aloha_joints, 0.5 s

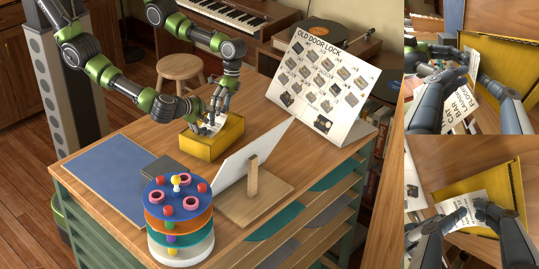R joints -7 28 48 75 -67 81, 644 20 90, 11 50 -86, -17 -84 -52, 12, tips 0 -17 145, 12 12 145, -12 13 145. L joints 0 23 64 15 -81 -84, 631 85 107, 16 -81 -57, -3 57 -82, 12, tips 0 16 145, 12 -14 146, -12 -14 146. Torso joints 788. Base. Camera 1597 -1097 1160, -53 60 -60, 77 64 -4
[0.007, 0.393, 1.123, 0.255, -1.422, -1.464, 0.10, 0.000, 0.016, 0.145, 0.012, -0.014, 0.146, -0.012, -0.014, 0.146, -0.129, 0.485, 0.834, 1.312, -1.176, 1.418, 0.10, 0.000, -0.017, 0.145, 0.012, 0.012, 0.145, -0.012, 0.013, 0.145, 0.788, 0.000, 0.000, 0.000]

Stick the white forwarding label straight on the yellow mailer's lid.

[0.015, 0.394, 1.125, 0.256, -1.429, -1.472, 0.12, 0.000, 0.018, 0.145, 0.012, -0.014, 0.146, -0.012, -0.014, 0.147, -0.129, 0.499, 0.782, 1.325, -1.172, 1.386, 0.27, 0.000, -0.017, 0.145, 0.012, 0.036, 0.151, -0.012, 0.032, 0.151, 0.788, 0.000, 0.000, 0.000]
